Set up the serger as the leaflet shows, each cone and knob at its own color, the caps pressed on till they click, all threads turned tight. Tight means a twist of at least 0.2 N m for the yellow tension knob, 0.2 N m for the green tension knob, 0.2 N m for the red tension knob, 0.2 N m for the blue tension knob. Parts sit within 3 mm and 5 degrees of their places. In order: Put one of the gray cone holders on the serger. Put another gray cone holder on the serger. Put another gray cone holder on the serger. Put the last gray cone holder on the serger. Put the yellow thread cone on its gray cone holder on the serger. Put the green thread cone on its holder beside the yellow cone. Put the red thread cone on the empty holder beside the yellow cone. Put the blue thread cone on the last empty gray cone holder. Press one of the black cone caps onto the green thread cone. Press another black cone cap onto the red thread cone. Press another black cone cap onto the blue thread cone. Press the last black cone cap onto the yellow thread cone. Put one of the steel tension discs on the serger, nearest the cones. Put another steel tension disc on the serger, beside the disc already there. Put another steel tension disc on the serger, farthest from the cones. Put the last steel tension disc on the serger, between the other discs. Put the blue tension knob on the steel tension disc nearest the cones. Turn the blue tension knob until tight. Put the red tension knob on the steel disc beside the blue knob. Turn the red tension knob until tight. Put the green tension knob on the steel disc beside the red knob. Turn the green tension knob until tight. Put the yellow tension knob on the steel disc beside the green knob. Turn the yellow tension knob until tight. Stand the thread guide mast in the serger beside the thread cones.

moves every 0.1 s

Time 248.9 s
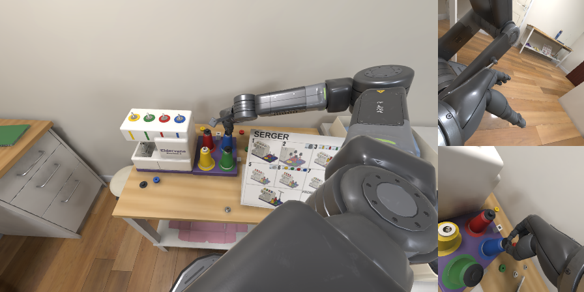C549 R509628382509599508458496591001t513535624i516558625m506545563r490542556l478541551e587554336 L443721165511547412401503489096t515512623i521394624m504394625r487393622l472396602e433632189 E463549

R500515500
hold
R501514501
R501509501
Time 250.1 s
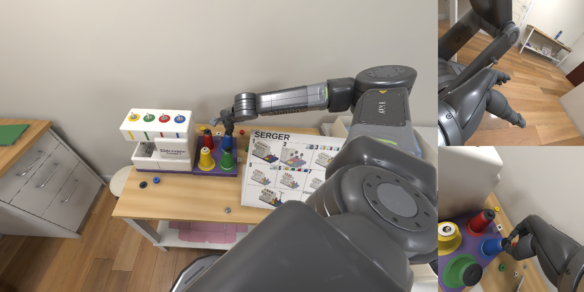C549 R510628381510599507458498591001t514535624i516558625m506545563r490543556l478541551e588554334 L444721164511547412401503489096t515512623i521394624m504394625r487393622l472396602e433632187 E463549

hold
hold
Rt501516494
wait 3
R499498500500501500500t500508498i501491497
R499498500500502500500t500499500i500499500
R499498499500501500500i500501500
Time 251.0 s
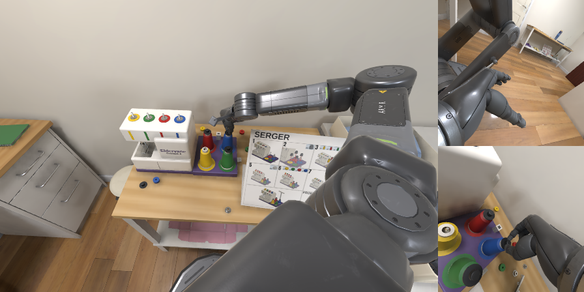C549 R510628381509599507459498591003t514534624i516558625m506545563r490543556l478541551e588554335 L444721164511547412401503489096t515512623i521394624m504394625r487393622l472396602e433632187 E463549

R499498499500499500500t500499500i500501500
R499499500500500500500t500498500i500502500
R499497500t500497500i500502500
R499489500t500494500i499506500m500499504r500498504l500500502e501494500
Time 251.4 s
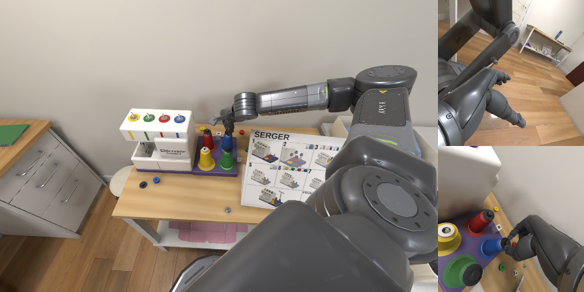C549 R510627381509599507460498591006t514532624i516561625m506545563r490543556l478541551e588554335 L444721164511547412401503489096t515512623i521394624m504394625r487393622l472396602e433632187 E463549

R498477499500499500500t501495500i499506500r500499503l500499503
R494460498500500500500t501496500m500499508r500498507l501498506
R490448495499501500500r500499504
R481442491499503500500r500500504l500500503
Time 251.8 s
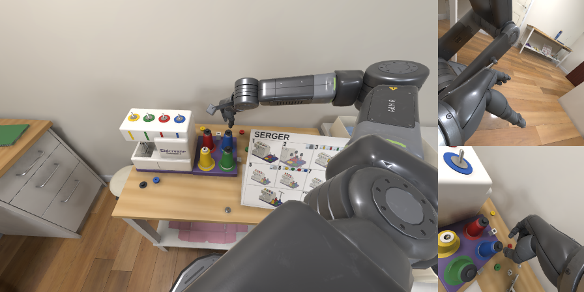C549 R508614380509599507460497592014t515527624i516567625m506543570r490541562l479539557e589550334 L444721164511547412401503489096t515512623i521394624m504394625r487393622l472396602e433632187 E463549

R473446487499503501500m500500502r500500502l500500502
R463453483499503501500i499500500m500500502r500500502e471480516
R456462480499504501500m500500502e464477519
R450470476499504500500m500500502r500500501l501500501
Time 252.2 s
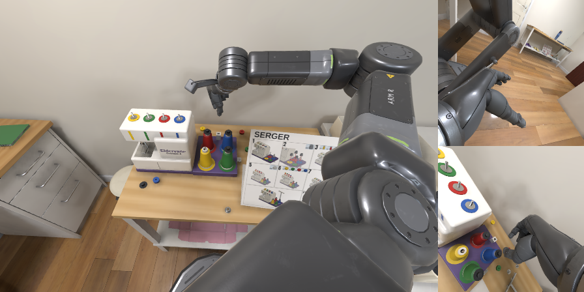C549 R496595374508600505464498593014t515526624i515568625m507543573r490541564l478539558e580543339 L444721164511547412401503489096t515512623i521394624m504394625r487393622l472396602e433632187 E463549

R447477475499504501500r500499501
R445484473499504501500
R445490473499504501500r500499501e441484514
R444495473499504501500e438486510
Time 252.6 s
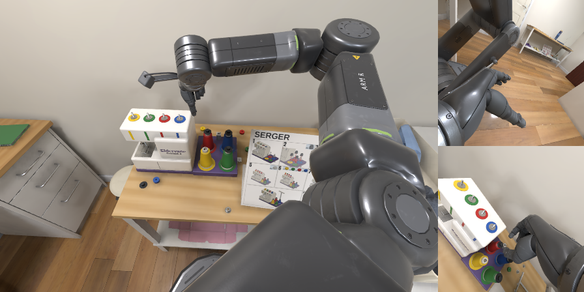C549 R475588363507600504469498595014t515526624i515568625m507543574r490540566l479539559e559537346 L444721164511547412401503489096t515512623i521394624m504394625r487393622l472396602e433632188 E463549

R444499473499505501500e436487505
R445505473499505501500e435493501
R445509473500504502500
R447516474500504502500
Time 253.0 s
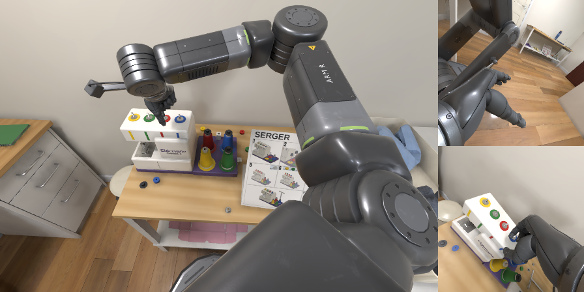C549 R454589353506600502476499597014t515526624i515568625m507543574r490540566l479539559e534533347 L444721164511547412401503489096t515512623i521394624m504394625r487393622l472396602e433632187 E463549

R450524475499504502500
R455532477499505502500e447516490
R459539480499504502500e451520488
R465546483500504502500e457525487
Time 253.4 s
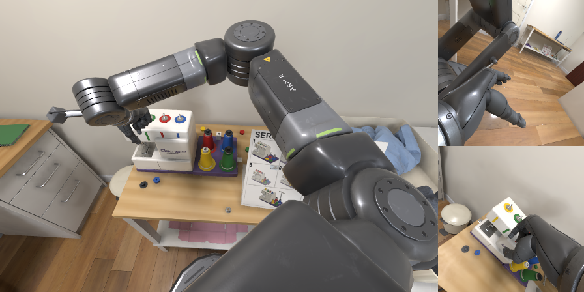C549 R435601343504600501481500598014t515526624i515568625m507543574r490540566l479539559e512539343 L444721165511547412401503489096t515512623i521394624m504394625r487393622l472396602e434632188 E463549

R472551486500504502500e464531488
R478555489500504502500e470534488
R482557492500504502500e475536488
R487558494500503502500e480536488
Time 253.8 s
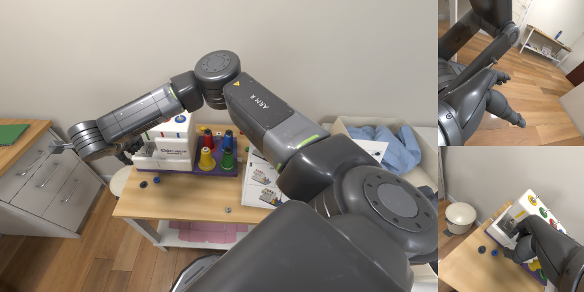C549 R425622339502600501487500599014t515526624i515568625m507543574r490540566l479539559e499552339 L444721165511547412401503489096t515512623i521394624m504394625r487393622l472396602e434632187 E463549

R491561495500503501500e483537487
R494560497500503501500e488537487
R497559498499503501500e489537486
R499547499e493529489
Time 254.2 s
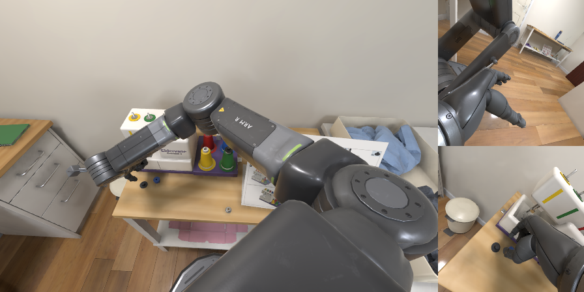C549 R422646337501600500491500600014t515526624i515568625m507543574r490540566l479539559e493567333 L444721165511547412401503489096t515512623i521394624m504394625r487393622l472396602e434632188 E463549

R500532500500501501500
R501515500
hold
hold
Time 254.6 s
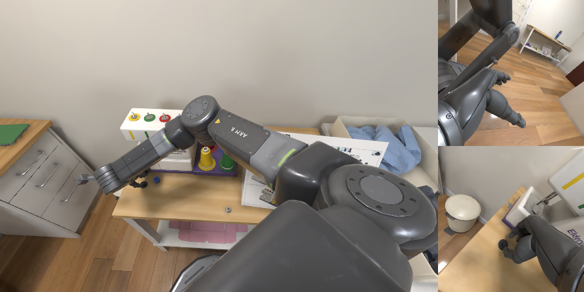C549 R422655337500600500492500600014t515526624i515568625m507543574r490540566l479539559e492572331 L444721164511547412401503489096t515512623i521394624m504394625r487393622l472396602e434632187 E463549

R501499501
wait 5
R502500502
hold
hold
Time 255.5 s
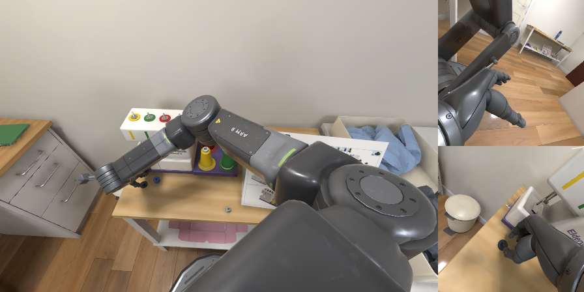C549 R422655337500600500492500600014t515526624i515568625m507543574r490540566l479539559e493572331 L444721165511547412401503489096t515512623i521394624m504394625r487393622l472396602e434632187 E463549

hold
R503504501
R504508502
R504512502
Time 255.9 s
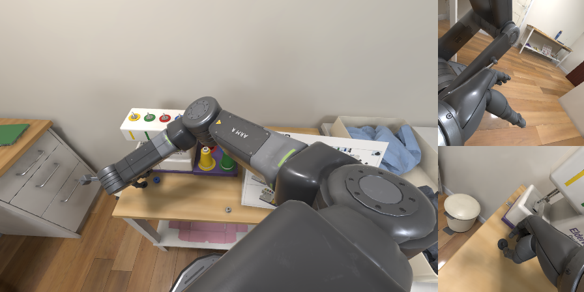C549 R423657337500600500492500600014t515526624i515568625m507543574r490540566l479539559e493573331 L444721165511547412401503489096t515512623i521394624m504394625r487393622l472396602e434632187 E463549

R501512501
R500512500
R500509500
R501505501
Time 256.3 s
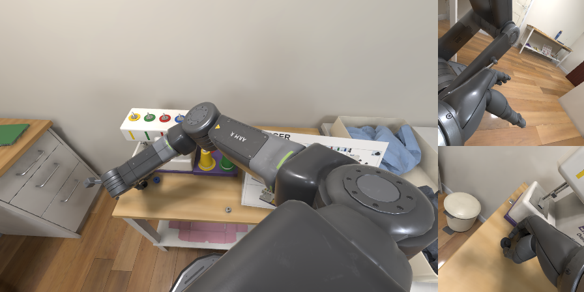C549 R423661337500600500492500600014t515526624i515568625m507543574r490540566l479539559e493576330 L444721165511547412401503489096t515512623i521394624m504394625r487393622l472396602e434632187 E463549

hold
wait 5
R500499500t500504501i500494500
Rt500509501
Rt500507500i501494500
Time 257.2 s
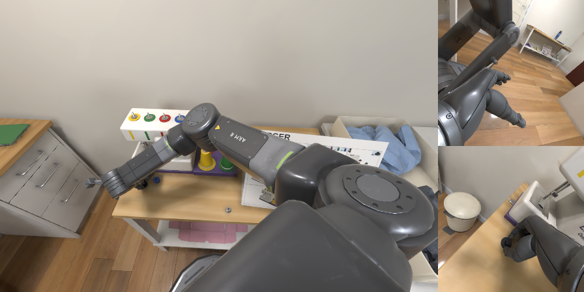C549 R423662337500600500492500600009t515530625i515564626m507543574r490540566l479539559e493577330 L444721164511547412401503489096t515512623i521394624m504394625r487393622l472396602e434632187 E463549

Rt500506500i501494500
Rt501504499i501494499
Rt501511496i502488496m500500498r500501498l500500498
Rt502518493i503483493m500500497r500500497
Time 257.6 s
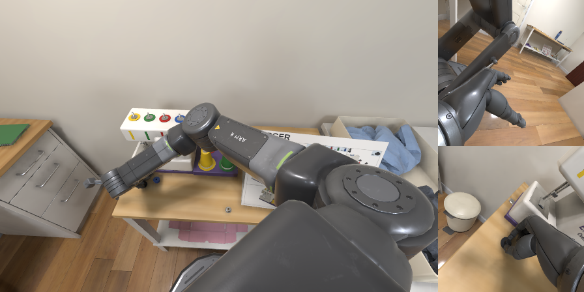C549 R423661337500600500492500600004t515533625i516561626m507543573r490540565l479539559e493577330 L444721165511547412401503489096t515512623i521394624m504394625r487393622l472396602e434632187 E463549

R500499500i503482493m500500497r500500497l500500497
R501490500m500500497r500500497
R501478500m500500497r500500497l501501498e501485506
R501461501i503481493m500500497r500500497l501501498e504474511
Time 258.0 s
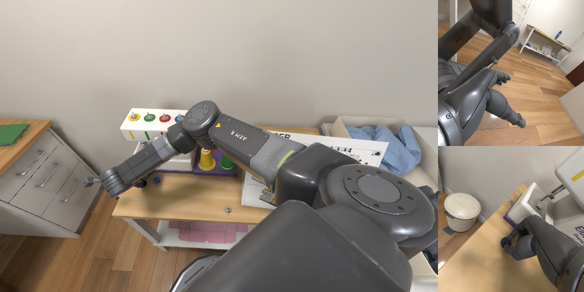C549 R423658337500600500492500600004t515533624i516561626m507543569r490540561l479540556e493574331 L444721164511547412401503489096t515512623i521394624m504394625r487393622l472396602e434632187 E463549

R502449502e506467513
R504442502m500500497r500500497l500500498e509465514
R505440502e511465513
R507441502m500500497r500501498l500500498e511466511
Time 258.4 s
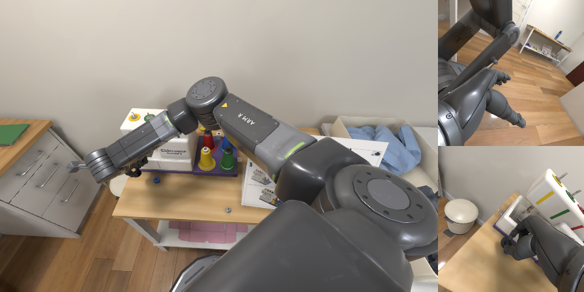C549 R424637337500600500492500600004t515533624i516561626m507543566r490540558l479540553e496561336 L444721165511547412401503489096t515512623i521394624m504394625r487393622l472396602e434632187 E463549

R509441504e515466511
R511442505e517465510
R514444505m500501498r499501499l500501499e518467509
R518445506e521468509
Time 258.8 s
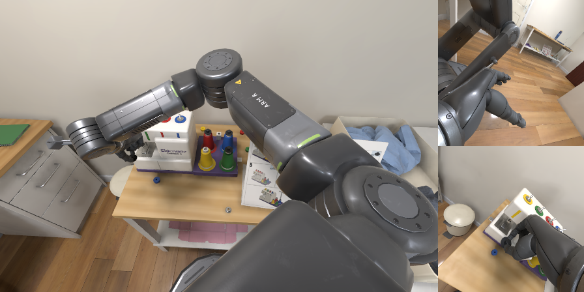C549 R427615339500600500492500600004t515533624i516561626m507544564r490541557l479541552e502548340 L444721165511547412401503489096t515512623i521394624m504394625r487393622l472396602e434632188 E463549

R523447508500501500500e526470509
R529449510500503500500r500501499e530472509
R536455512500505500500e534476509
R543464515500506500500e541481510
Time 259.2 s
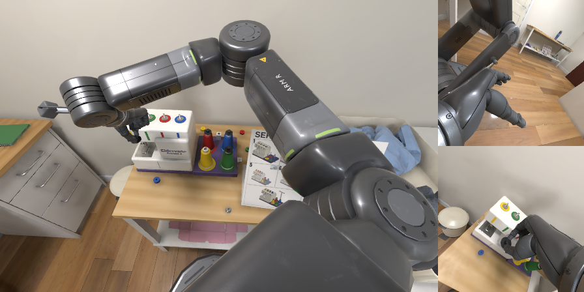C549 R438595342499600500495499600004t515533624i516561626m507544563r490542556l478541551e514537344 L444721165511547412401503489096t515512623i521394624m504394625r487393622l472396602e434632188 E463549

R548474517499506500500e544486509
R552485519499507499500
R555495519500508499500
R555505519500508499500
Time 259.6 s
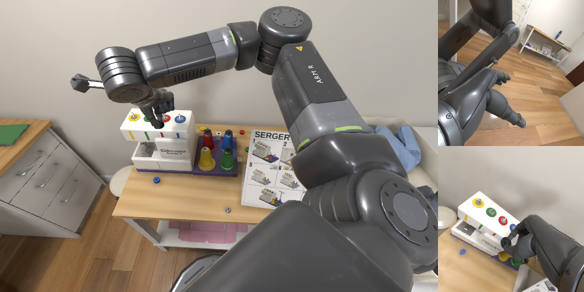C549 R458588349499600500505500600004t515533624i516561626m507544563r490542556l478541551e532534347 L444721164511547412401503489096t515512623i521394624m504394625r487393622l472396602e433632187 E463549

R554512519500508500500
R549522518500508500500e544512501
R544531516500508499500
R536541512500508499500
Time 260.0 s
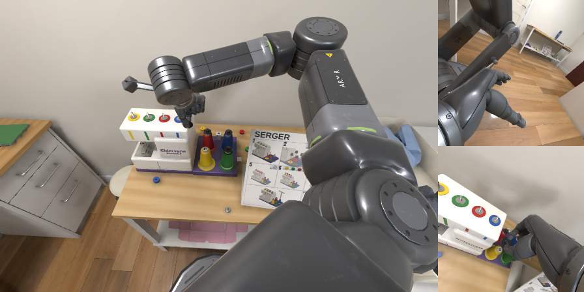C549 R477595356499600500515500599004t515533624i516561626m507544563r490542556l478541551e550538348 L444721164511547412401503489096t515512623i521394624m504394625r487393622l472396602e433632187 E463549

R529548510500508499500
R519554507500507500500
R512554505500506500500e502522502
R505543502
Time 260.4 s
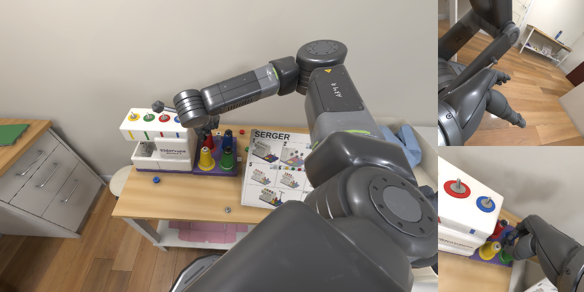C549 R486615359500600500525500597004t515533624i516561626m507544563r490542556l478541551e555548348 L444721164511547412401503489096t515512623i521394624m504394625r487393622l472396602e433632186 E463549

R501529501500502500500
R500515500
hold
hold
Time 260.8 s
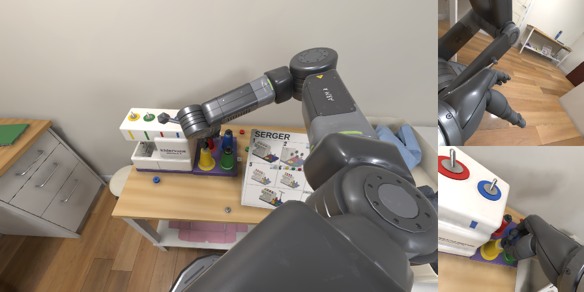C549 R487624359500600500527500596004t515533624i516561626m507544563r490542556l478541551e554551349 L444721164511547412401503489096t515512623i521394624m504394625r487393622l472396602e433632186 E463549

R499499500
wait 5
R499500500
hold
hold
R499499500
hold
hold
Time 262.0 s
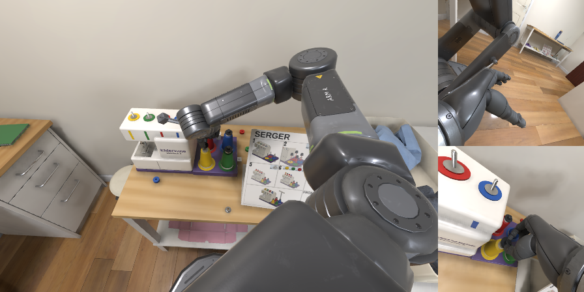C549 R487623359500600500527500596004t515533624i516561626m507544563r490542556l478541551e554551349 L444721164511547412401503489096t515512623i521394624m504394625r487393622l472396602e433632186 E463549

R501501500
R503502501501500501500
R503503501
R501503500
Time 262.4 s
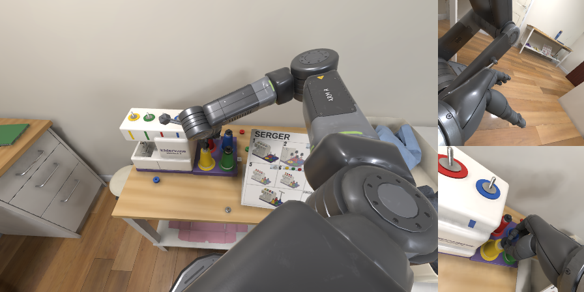C549 R487624359499600501527499596004t515533624i516561626m507544563r490542556l478541551e555552348 L444721164511547412401503489096t515512623i521394624m504394625r487393622l472396602e433632186 E463549

R500505500
R499506500
R499507500
R499505500
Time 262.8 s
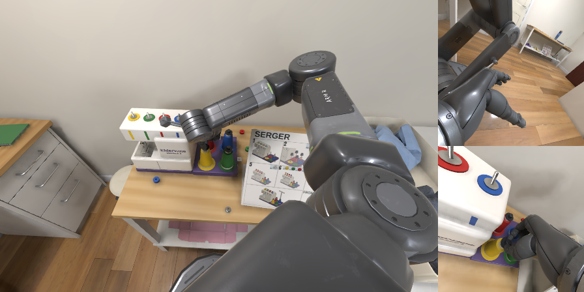C549 R488627359499600501527499596004t515534624i516561626m507544563r490542556l478541551e554553349 L444721164511547412401503489096t515512623i521394624m504394625r487393622l472396602e433632186 E463549

R500503500
hold
hold
R500502500
R500505500
